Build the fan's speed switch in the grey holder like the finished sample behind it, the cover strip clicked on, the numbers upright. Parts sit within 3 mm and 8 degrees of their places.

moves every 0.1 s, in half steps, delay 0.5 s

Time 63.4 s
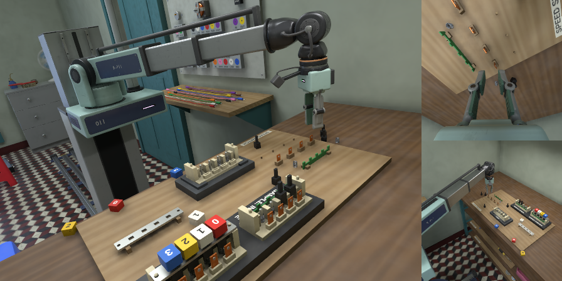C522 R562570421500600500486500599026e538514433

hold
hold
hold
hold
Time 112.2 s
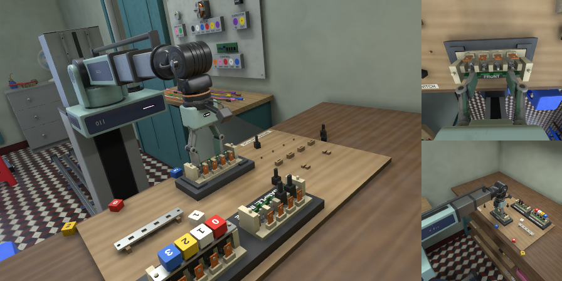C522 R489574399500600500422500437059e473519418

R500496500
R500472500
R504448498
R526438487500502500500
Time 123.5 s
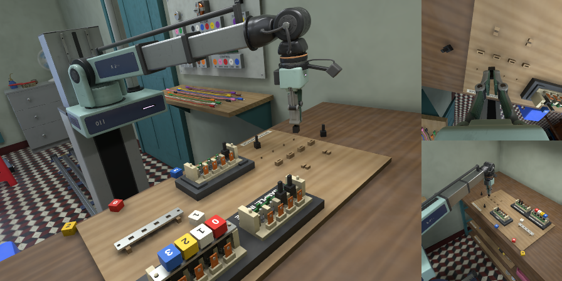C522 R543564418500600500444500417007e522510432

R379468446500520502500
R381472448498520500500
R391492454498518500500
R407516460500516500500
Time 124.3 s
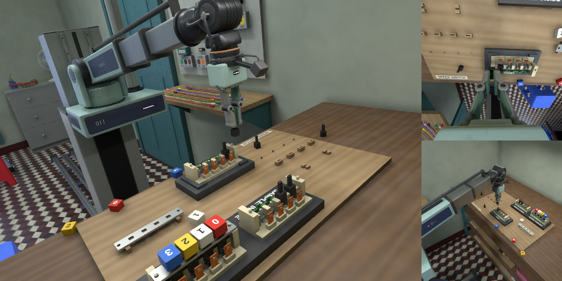C522 R505555402500600500426501433007e490502420

R500508500
hold
hold
hold
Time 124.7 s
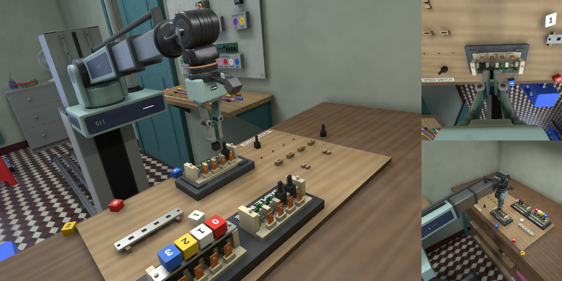C522 R495562397500600501422501437007e478508416

R500502500
R500506500
R500510500
R500512500
R500512500
R500512500
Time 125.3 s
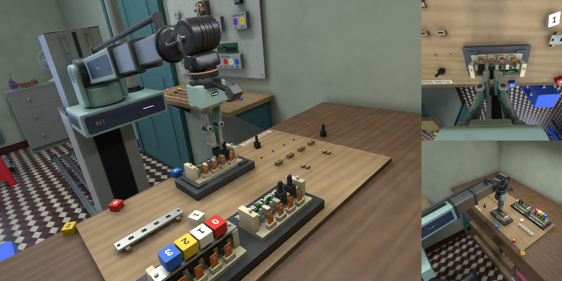C522 R495563397500600501422501437007e478509416

R500512500
R500512500
R500510500
R500508500
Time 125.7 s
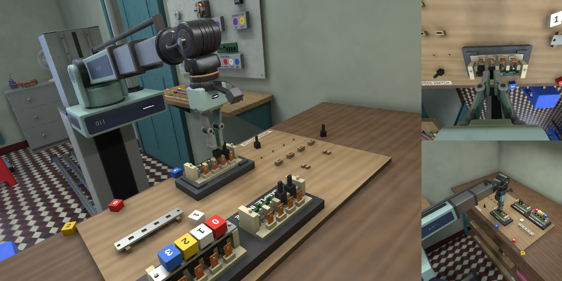C522 R495565397500600501422501437007e478511416

hold
hold
R500502500500500500510
R500502500500500500506
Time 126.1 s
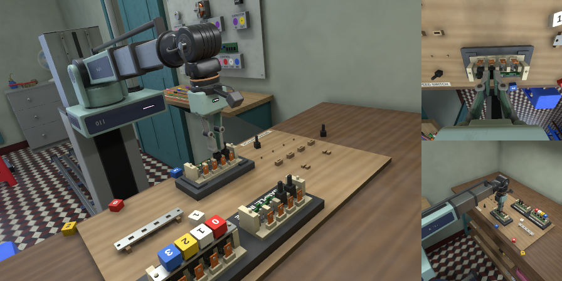C522 R495567397500600501422501437007e478512416

hold
hold
hold
hold
R500490500
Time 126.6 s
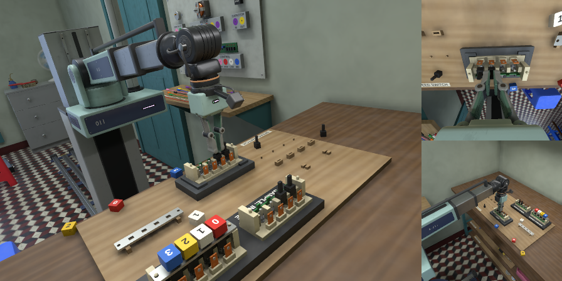C522 R495567397500600500422501437013e478513416

R500470500
R512460514500504500513
R533462539500512500500
R557476565500518502500
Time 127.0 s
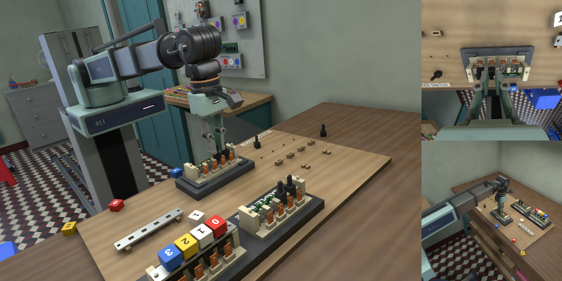C522 R495567397500600500422501437013e478513416

R570492583500524502500
R576504590500526500500
R578510592500528500500
R578516592500526498500
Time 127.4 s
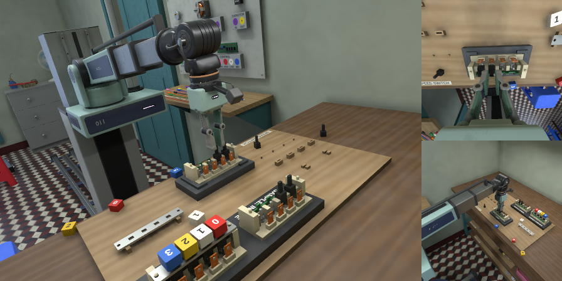C522 R496563398500600500422501438019e480508418

R578522590500526500500
R566532579500524500500
R551540559500520500500
R531538535
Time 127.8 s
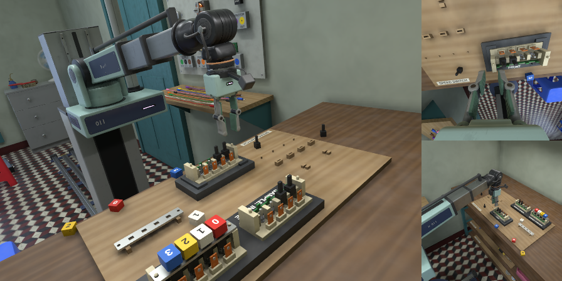C522 R507561412500600500414500449026e491508430

R516526516502506498500
hold
hold
hold
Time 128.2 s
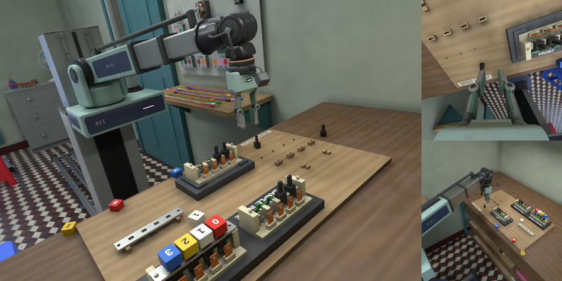C522 R519565425499600500408499461026e499510440

R500512500500502500500
R500524500
R500540500
R500546500
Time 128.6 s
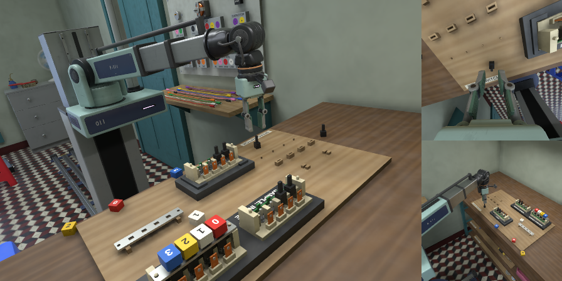C522 R523570429500600500406500466026e502515443

R500536500
hold
hold
R500500500500500500474
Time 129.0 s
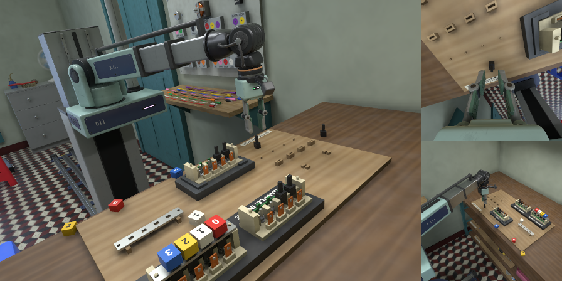C522 R523572430500600500406500467026e502517443

hold
hold
hold
hold
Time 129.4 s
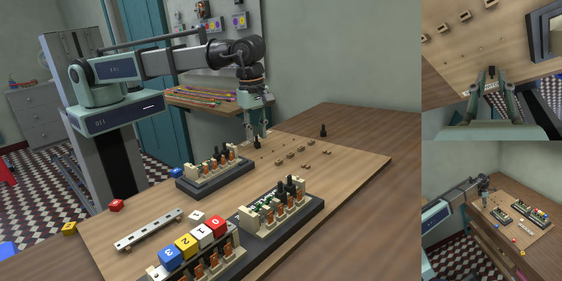C522 R523577430500600500406500467026e502521443

hold
R492468492500518500500
R482436480500536500500
R463416459500554500500
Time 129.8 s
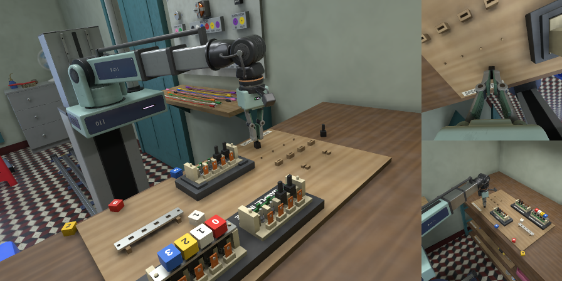C522 R523577430500600500406500467005e502521443

R443418439500566500500
R430430423500574500500
R422442414500578500500
R418448410500580502500
R418452408498580502500
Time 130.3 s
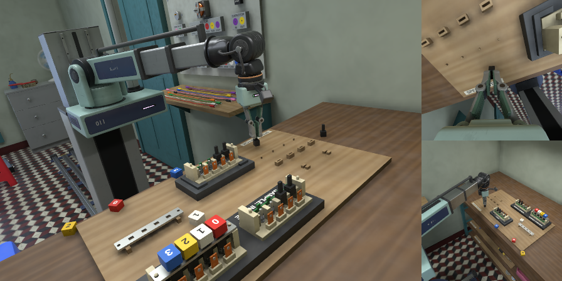C522 R522573428500600500403500475005e501518442

R416458406498580502500
R418472408498576500500
R430506423500568500500
R445538439500558500500
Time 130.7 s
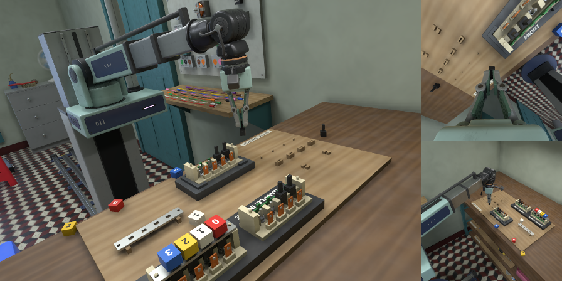C522 R509559415501600501402500521005e489505429

R467558463500538502500
R484556484
R494538496
R500518500
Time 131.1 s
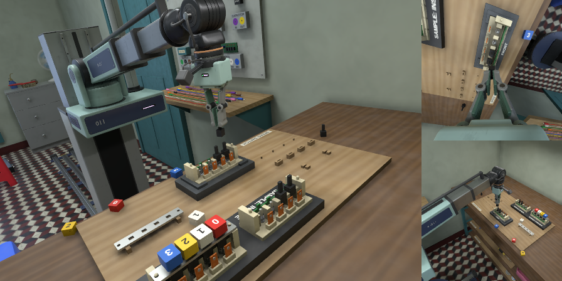C522 R495553399500600500422500563005e478501416

hold
hold
hold
R500502500
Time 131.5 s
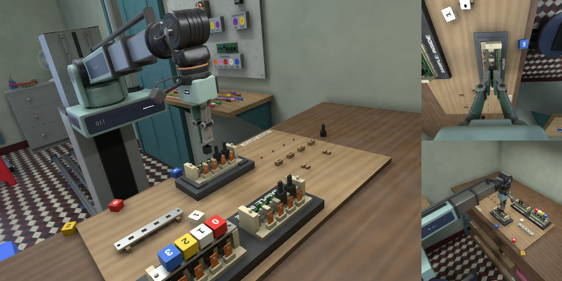C522 R490561393500600500437500578005e474508412

R502506500
R502510500
R502512500
R500514500
R500514500
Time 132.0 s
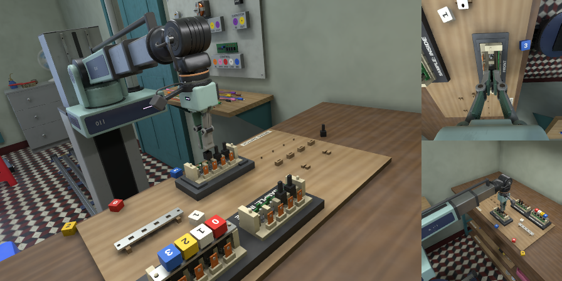C522 R490563393500600500437500578005e474509412

R500514500
R500512500
R500510500
hold
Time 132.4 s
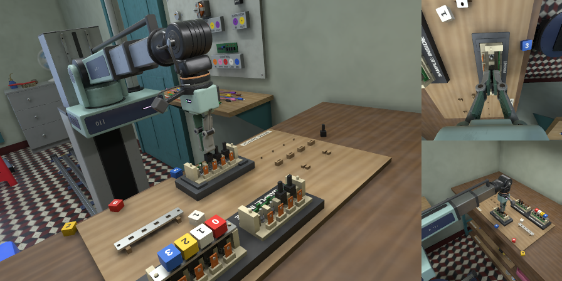C522 R490564393500600500437500578005e475510412

hold
R500502500500500500510
R500502500500500500507
hold
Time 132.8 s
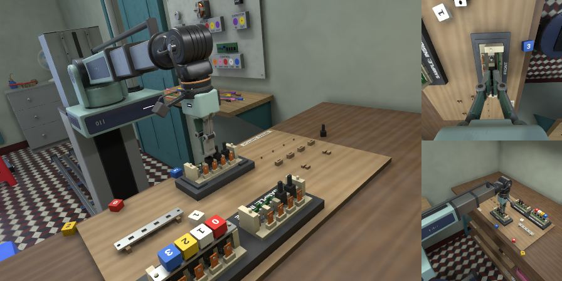C522 R490567393500600500437500578005e475512412

hold
R500498500
R500482500
R506464504500500500513
R536460521500494500500
